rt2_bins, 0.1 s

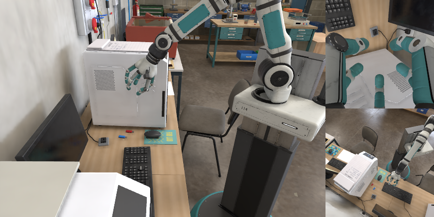R 407 -482 424, 31 -42 -85, -22 -90 37, 64, tips 0 -41 147, 37 -12 146, 23 31 146, -23 31 146, -37 -12 146. Camera 1026 278 859, -64 -60 -49, -69 72 2

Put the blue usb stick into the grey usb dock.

0 123 112 120 137 132 119 146 128 128 128 128 128 128 128 128 128 128 128 128 128 128 128
